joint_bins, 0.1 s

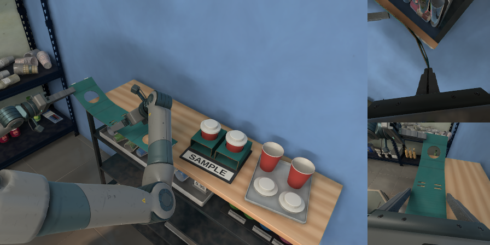R joints 46 20 -39 87 -104 79 -43, 669 -3 17, 6 71 -70, 100 -9 0, 119. L joints -4 22 -7 124 -8 -28 76, 638 280 67, 100 -9 0, 6 67 -74, 2. Torso joints 639. Base. Camera 51 -647 724, 67 40 -63, 55 -83 6

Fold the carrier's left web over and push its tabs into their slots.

128 128 128 128 128 128 128 231 132 134 119 132 117 120 116 8 128 128 128 128
